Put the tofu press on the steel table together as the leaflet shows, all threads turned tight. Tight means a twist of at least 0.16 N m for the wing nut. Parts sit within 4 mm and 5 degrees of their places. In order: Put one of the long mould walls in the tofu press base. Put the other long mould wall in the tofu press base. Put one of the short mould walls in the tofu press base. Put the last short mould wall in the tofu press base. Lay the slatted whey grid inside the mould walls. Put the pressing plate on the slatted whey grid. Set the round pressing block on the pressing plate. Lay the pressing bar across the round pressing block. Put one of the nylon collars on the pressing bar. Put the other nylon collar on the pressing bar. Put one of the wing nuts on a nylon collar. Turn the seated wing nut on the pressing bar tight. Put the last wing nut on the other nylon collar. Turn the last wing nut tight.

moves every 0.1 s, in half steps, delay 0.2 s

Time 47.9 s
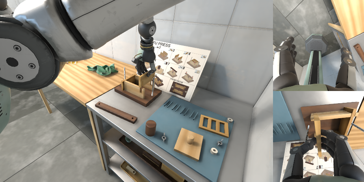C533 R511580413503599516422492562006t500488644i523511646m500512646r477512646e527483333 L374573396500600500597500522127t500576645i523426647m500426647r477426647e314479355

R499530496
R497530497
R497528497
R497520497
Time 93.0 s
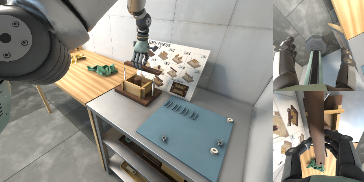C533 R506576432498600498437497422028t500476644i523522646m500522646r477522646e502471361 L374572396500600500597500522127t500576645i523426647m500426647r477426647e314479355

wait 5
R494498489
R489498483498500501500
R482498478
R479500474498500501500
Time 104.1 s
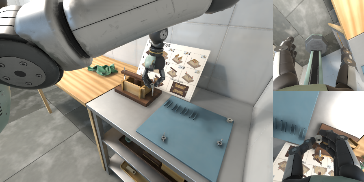C533 R518583393497600499402497522017t500483645i523511645m500517647r477511645e533491323 L374573396500600500597500522127t500576645i523426647m500426647r477426647e314478356

R469482535e480474542
R465480539e467442545
R453474556501498502500t500505498e442410562
R440470575501496502500t500506498m500491497e423410580
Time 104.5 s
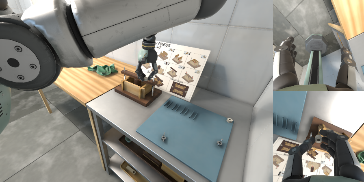C533 R510579404497600500402497521017t500482645i523512645m500517647r477512645e531494333 L374572396500600500597500522127t500576645i523426647m500426647r477426647e314479355

R430468582i500499500e421438584
R427466588501496502500t500506498r500499500e419458584
R430466585501496502500e423478580
R433470580e424490574
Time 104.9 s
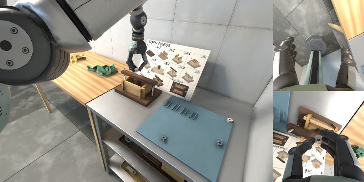C533 R497573421496600499402497519017t500482645i523512645m500517647r477512645e517477348 L374573396500600500597500522127t500576645i523426647m500426647r477426647e314479355

R441480571501498502500e428496566
R450492559
R466506538503498500500
R481516521
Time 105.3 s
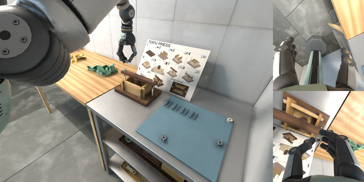C533 R483568438496600499402496517017t500482645i523511645m500517647r477511645e500473364 L374573396500600500597500522127t500576645i523426647m500426647r477426647e314479355

R492516506t500505498i500501500m500492497r500501500
R497512500500500500500
R499506498
Rm500491497
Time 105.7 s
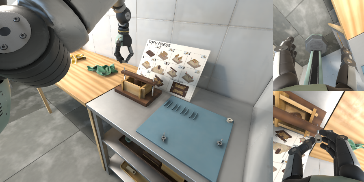C533 R480571442496600500401496516017t500482645i523511645m500517647r477511645e495475370 L374573396500600500597500522127t500576645i523426647m500426647r477426647e314479355

Rt500507498i500499500r500499500
R499498496m500490497
Rt500508498
Rt500507498
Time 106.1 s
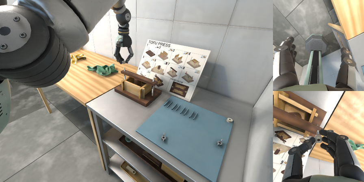C533 R480572443496600500401496516017t500483645i523512645m500517647r477511645e495476370 L374573396500600500597500522127t500576645i523426647m500426647r477426647e314479355

Rt500505498m500491497
Rt500504499i500501500m500492497r500501500
Rt500503499
Rt500503499m500493498r500502500
R500500497t500503499i500501500
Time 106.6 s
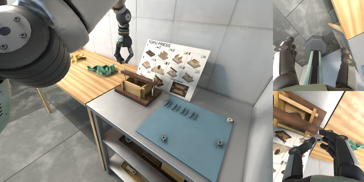C533 R480572442496600500401496516017t500483645i523511645m500517647r477511645e495476370 L374573396500600500597500522127t500576645i523426647m500426647r477426647e314479355

R500504497m500492498
R500508497503500500500t500504498
R497512497t500505498m500491497r500499500
R499514496t500506498i500499500
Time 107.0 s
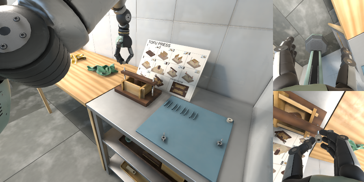C533 R480573442496600500401496516017t500482645i523512645m500517647r477512645e495476370 L374573396500600500597500522127t500576645i523426647m500426647r477426647e314479355

R500516497501500502500t500507498
R499514498m500491497r500499500
R499514498
R499516496t500506498m500492497
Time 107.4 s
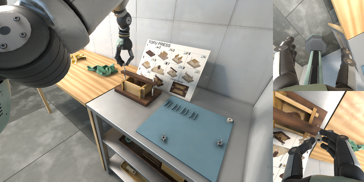C533 R480576442495600501401495516017t500482645i523512645m500517647r477512645e497478370 L374573396500600500597500522127t500576645i523426647m500426647r477426647e314479355

R499518496t500505498
R497520497r500501500
R499522498t500504499m500493498
R500518497i500501500m500492497
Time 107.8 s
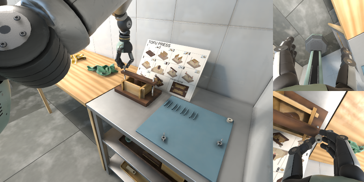C533 R480580442495600501401495516017t500483645i523511645m500517647r477511645e497480371 L374573396500600500597500522127t500576645i523426647m500426647r477426647e314479355

R497510497m500491497
R497504497
hold
Rt500505498
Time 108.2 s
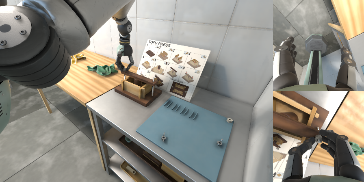C533 R480585443495600501401495516017t500482645i523512645m500517647r477512645e498482372 L374573396500600500597500522127t500576645i523426647m500426647r477426647e314479355

hold
Rm500493497
Rt500502499m500497499
Rt500499500m500500501
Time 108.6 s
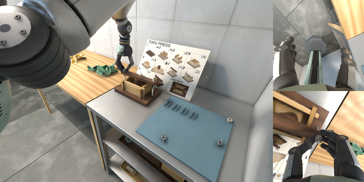C533 R480585442495600501401495516017t500482645i523512645m500517647r477512645e498482372 L374573396500600500597500522127t500576645i523426647m500426647r477426647e314479355

Ri500501500m500501500r500501500
Rt500499500
Rt500498500i500502500m500500499r500502500
Rt500497500i500503500m500502499r500503500
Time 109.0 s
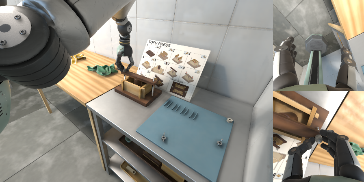C533 R480585443495600501401495516019t500481645i523512645m500518648r477512645e498482372 L374573396500600500597500522127t500576645i523426647m500426647r477426647e314479355

Rt500493500i500507500m500505499r500507500
Rt500492500i500508501r500508501
Rt500495500i500507501m500504500r500507501
Rt500498500i500505501r500505501
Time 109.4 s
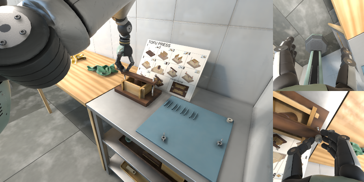C533 R480585442495600501401495516024t500479645i523515645m500520647r477515645e498482372 L374573396500600500597500522127t500576645i523426647m500426647r477426647e314479355

hold
hold
R497490497
R499478496
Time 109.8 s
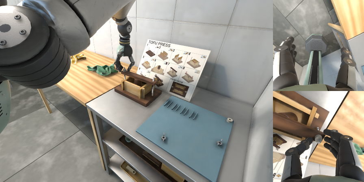C533 R480585443495600501401495516032t500474645i523523646m500524646r477523646e498482372 L374573396500600500597500522127t500576645i523426647m500426647r477426647e314479355

R502464496
R507452492
R522448482502498499500
R539452471
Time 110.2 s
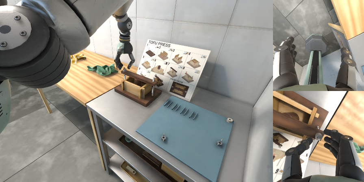C533 R481580442495600501401495516032t500474645i523523646m500524646r477523646e498480371 L374573396500600500597500522127t500576645i523426647m500426647r477426647e314479355

R561470458
R579488449500498500500
R593502440499496498500
R599508435
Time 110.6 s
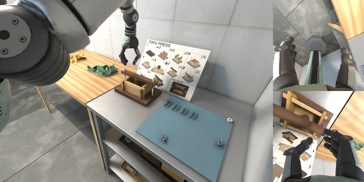C533 R491572436495600502401495515032t500474645i523523646m500524647r477523646e503476363 L374573396500600500597500522127t500576645i523426647m500426647r477426647e314479355

R599510435499498498500
R601512434499498498500i500501500r500501500
R598512434499498498500
R598510434499496498500
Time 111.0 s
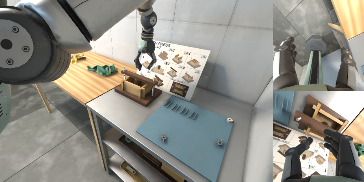C533 R512574422495600502401495513032t500474645i523523646m500524647r477523646e516478350 L374573396500600500597500522127t500576645i523426647m500426647r477426647e314479355

R599510435
R599510435500498497500e520502458
R601512434500498497500e513494462
R600510432500496497500
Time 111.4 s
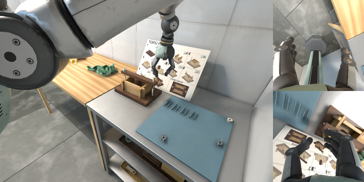C533 R534577409495600501401495510032t500474645i523524647m500524647r477524647e526484338 L374573396500600500597500522127t500576645i523426647m500426647r477426647e314479355

R600512432
R601512434497498497500
R598512434
R600512432499498498500
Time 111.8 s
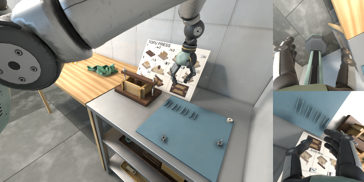C533 R556580395495600501400495508032t500474645i523524647m500524647r477524647e529483329 L374573396500600500597500522127t500576645i523426647m500426647r477426647e314479355

R600512432499496498500
R598510434499496498500
R599510435
R599512435500498497500
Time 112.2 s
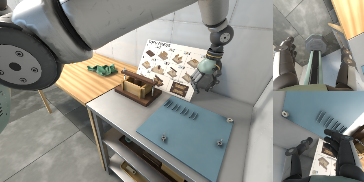C533 R578583381496600500400496506032t500474645i523524647m500524647r477524647e530485327 L374572396500600500597500522127t500576645i523426647m500426647r477426647e314479355

R592516436500496497500
R583520443
R566526454
R548534467499498498500
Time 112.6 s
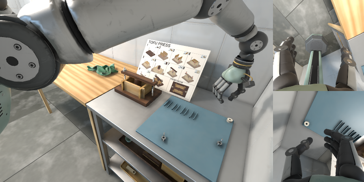C533 R599587368496600500400496504032t500474645i523524647m500524647r477524647e532493331 L374573396500600500597500522127t500576645i523426647m500426647r477426647e314479355

R526542479
R510550487
R501548494
R497540497
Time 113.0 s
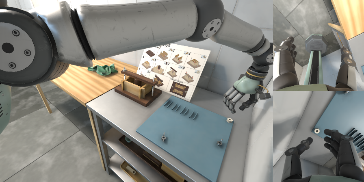C533 R608596362496600499400496503032t500474645i523524647m500524647r477524647e533506336 L374573396500600500597500522127t500576645i523426647m500426647r477426647e314479355

R496530498
R496520498
R496508498
hold
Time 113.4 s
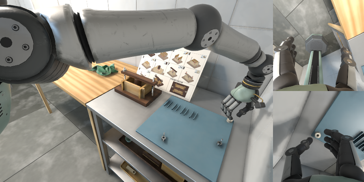C533 R609604362497600499400497503032t500474645i523524647m500524647r477524647e534511335 L374573396500600500597500522127t500576645i523426647m500426647r477426647e314479355

hold
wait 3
R495496494
hold
R493496495
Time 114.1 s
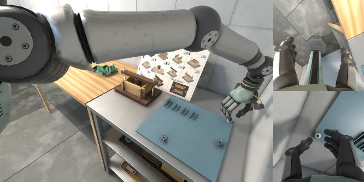C533 R609605362497600500400497503032t500474645i523524647m500524647r477524647e534512335 L374573396500600500597500522127t500576645i523426647m500426647r477426647e314479355

hold
hold
hold
hold
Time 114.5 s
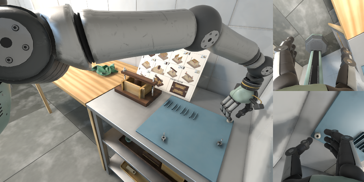C533 R608605362497600500400497503032t500474645i523524647m500524647r477524647e534512335 L374573396500600500597500522127t500576645i523426647m500426647r477426647e314479355

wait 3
R496498495
R499504498
R498512501501502502500
R498522501
R497530500
R497526497
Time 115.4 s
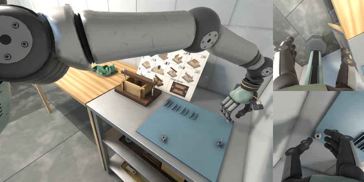C533 R609607363496600500400496503032t500474645i523524647m500524647r477524647e534513336 L374573396500600500597500522127t500576645i523426647m500426647r477426647e314479355

R497516497t500502500i500498500m500498500r500498500
R495506497t500505500i500495500m500495500r500495500
Rt500505500
Rt500505500i500495500m500495500r500495500
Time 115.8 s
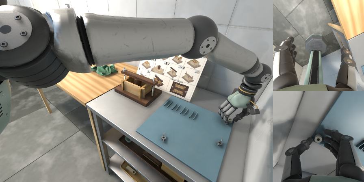C533 R609613363496600500400496504032t500474645i523524647m500524647r477524647e534517336 L374573396500600500597500522127t500576645i523426647m500426647r477426647e314479355

Rt500505500i500495500m500495500r500495500
Rt500505500i500495500m500495500r500495500
Rt500503500i500499500m500499500r500499500
Rt500512496i500495498m500494498r500495498
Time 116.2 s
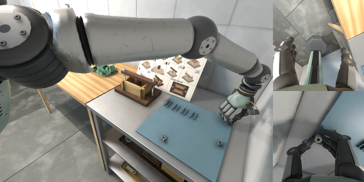C533 R609613363497600500400497504023t500478645i523519647m500519647r477519647e534517336 L374573396500600500597500522127t500576645i523426647m500426647r477426647e314479355

R493498495t500520490i500491496m500490495r500491496
R490490498t500521490i500491496m500488495r500491496
R487480500t500515494i500494498m500486495r500494498
R477470506t500504500i500501501m500485496r500501501
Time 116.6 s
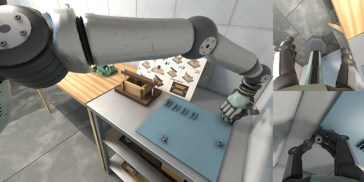C533 R609613363496600500400496504017t500484644i523512645m500518647r477512645e534517336 L374573396500600500597500522127t500576645i523426647m500426647r477426647e314479355

R469466510t500499501i500504502m500486496r500504502
R462464513500502500500
R451464516t500501499i500503501m500488496r500503501
R444462522500502500500t500502499i500502501m500491497r500502501
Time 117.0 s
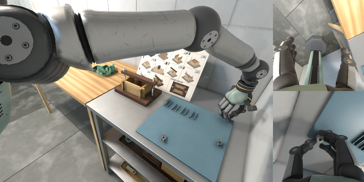C533 R606608365496600500400496503017t500486644i523509644m500520647r477509644e533511336 L374573396500600500597500522127t500576645i523426647m500426647r477426647e314479355

R438460525500502500500i500502501r500502501
R422454534500504500500m500493498
R407450541t500504499
R400448548501504502500
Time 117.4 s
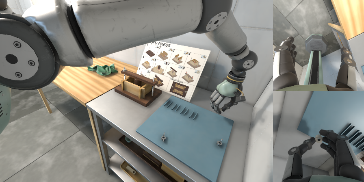C533 R596602369497600500400497505017t500483644i523512645m500518647r477512645e533499332 L374573396500600500597500522127t500576645i523426647m500426647r477426647e314479355

R398450549501504502500e484448493
R400450548500504500500m500492498
R398450549498504501500
R398450549500504503500
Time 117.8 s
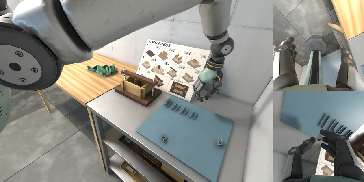C533 R577592379497600501400497508018t500483644i523512646m500518647r477512646e530485327 L374573396500600500597500522127t500576645i523426647m500426647r477426647e314479355

R400450548501504502500
R401450546501504502500
R401450546
R403450548500504500500t500504499
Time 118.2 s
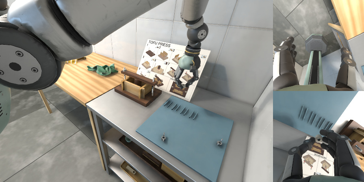C533 R553580391497600500401497512017t500483645i523512646m500518647r477512646e527478326 L374573396500600500597500522127t500576645i523426647m500426647r477426647e314479355

R406456546500504500500
R415468541500504503500
R431484530t500504499m500493498
R452498521501502502500
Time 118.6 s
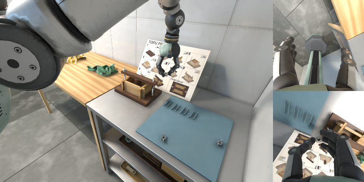C533 R533570402498600500401498514018t500482645i523513646m500517647r477512646e523473331 L374573396500600500597500522127t500576645i523426647m500426647r477426647e314479355

R470510511
R485514504
R494514499
R499508498
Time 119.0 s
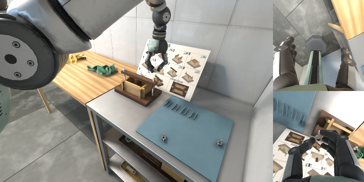C533 R522569407497600500401497516018t500482645i523513646m500517647r477512646e521473335 L374573396500600500597500522127t500576645i523426647m500426647r477426647e314479355

hold
hold
Rt500503499
hold
